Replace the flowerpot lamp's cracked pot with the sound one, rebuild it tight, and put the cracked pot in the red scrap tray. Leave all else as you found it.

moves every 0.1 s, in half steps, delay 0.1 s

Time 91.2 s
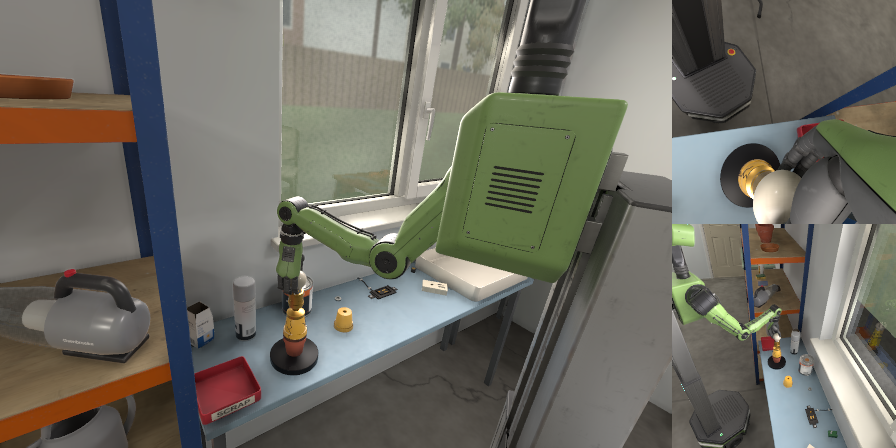C521 R481627463502583556492556417052t514513624i522579625m504580625r488574621e539585427

R509506504503392503500
R508506506504396501500
R506506507504412501500
R503506505504436501500
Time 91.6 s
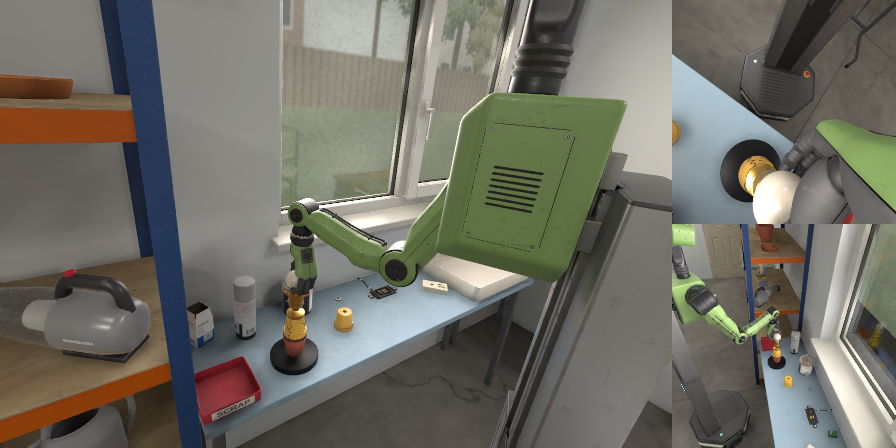C521 R481627464460581543549559436052t514512624i522579625m504579625r488574621e545589425

R500506502502466500500t501512500
R500504500
hold
R498504500500500500500
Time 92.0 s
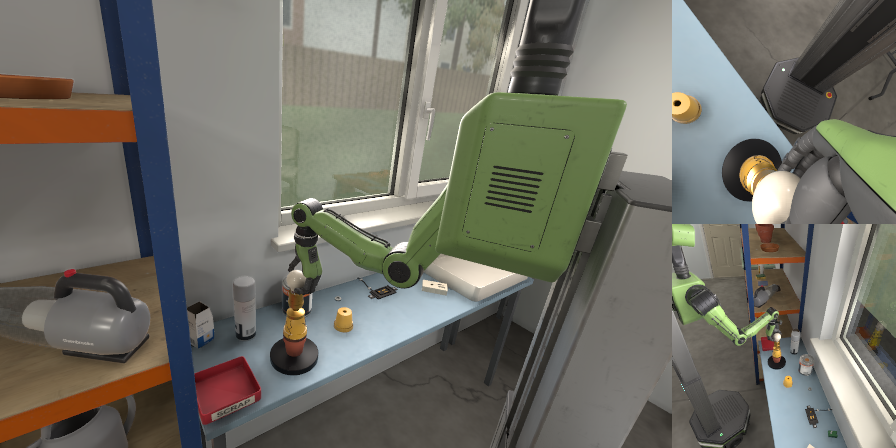C521 R481627464451580534562560449052t515511625i521578625m504578625r488574621e548589426

hold
Rt500510499i499496500m500498500
R498504500500504500500t500503500i500499500m500499500
R498502499500508500500t500499500i500501500m500501500r500501500
R497500497498518500500t500498500i500502500m500502500r500503500
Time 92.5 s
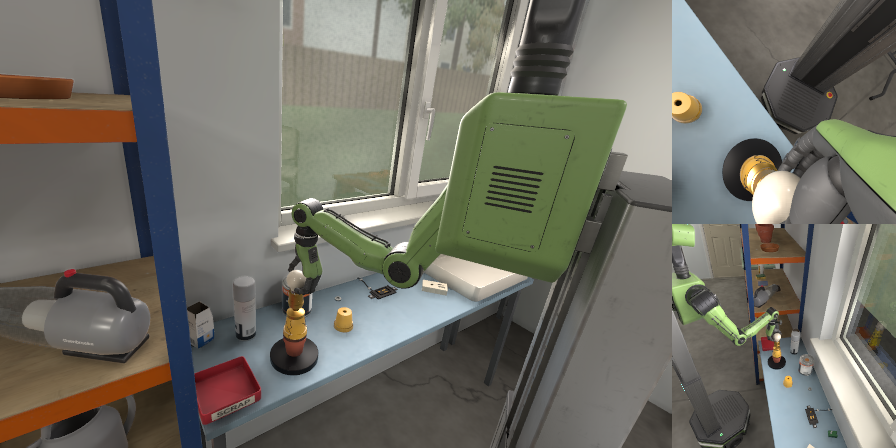C521 R481627464451580535562560449052t515511625i521579625m504579625r488574621e548590426

R497500497498530499500t500497500i500503500m500503500r500504500
R495498495496550499500t500496500i500504500m500504500r500505500
R492496494496572499500t500497500
R490496492495590497500t500499500i500503500m500503500r500508500
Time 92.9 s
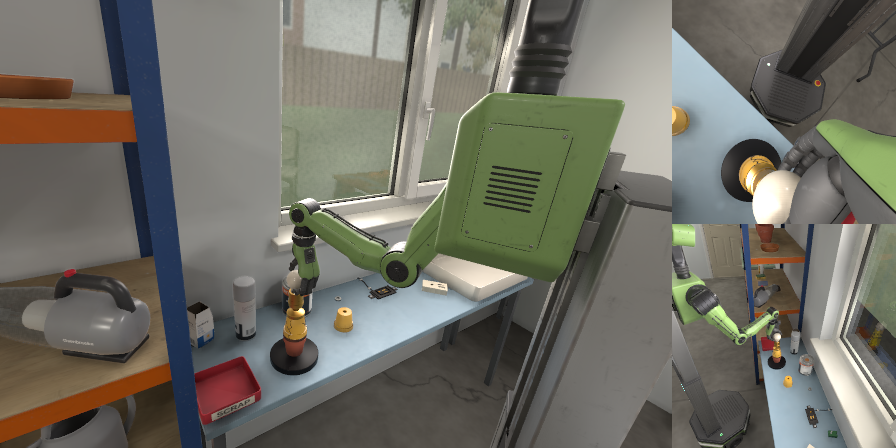C521 R481627464460581543549559436059t515508625i521582625m504582625r488578621e546589425

R488498495495602495500i500502500m500502500
R486500495497608495500t500501500
R487500497497610495500m500501500
R487500499499610494500
